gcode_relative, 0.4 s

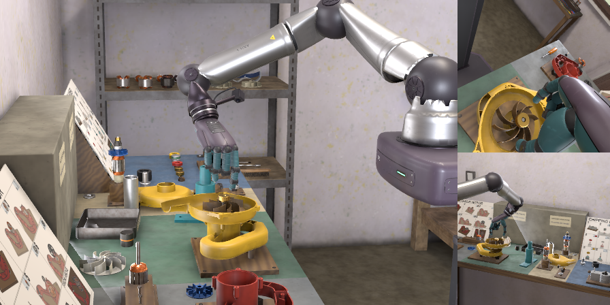R 434 -231 163, -1 -1 -100, -34 94 -1, 42, tips 15 8 124, 15 86 126, 7 44 74, -10 40 66, -22 39 60. Base. Camera 684 1329 604, -16 -96 -23, -99 16 1

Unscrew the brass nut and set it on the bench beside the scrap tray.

G91 G1 X0.2 Y0.6 Z-22.7 A0.0 B0.0 C0.0 S42.2
